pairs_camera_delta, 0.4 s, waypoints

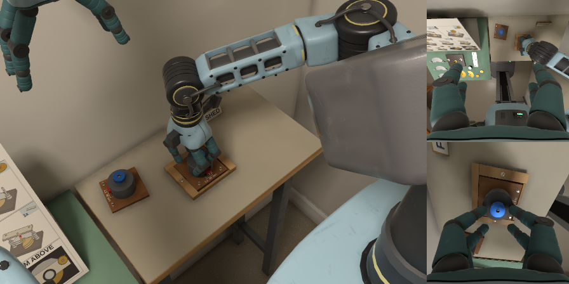R -43 36 868, 4 62 78, 77 48 -42, 35, tips 18 -26 131, 19 26 131, -19 25 131, -19 -25 131. L -181 -115 509, 4 62 78, 78 -50 36, 112, tips 19 66 131, 19 -66 131, -19 -66 131, -19 66 131. Base. Camera 765, -4 -62 -78

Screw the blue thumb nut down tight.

R: position x=+18 y=+2 z=-2 rotation rx=-2.4 ry=-38.9 rz=-48.7 grip=+1 thumb thumb_x=+0 thumb_y=+0 thumb_z=+0 index index_x=+0 index_y=+0 index_z=+0 middle middle_x=+0 middle_y=+0 middle_z=+0 ring ring_x=+0 ring_y=+0 ring_z=+0 | L: position x=+0 y=+0 z=+0 | base forward=+0 left=+0 turn_left=+0.0
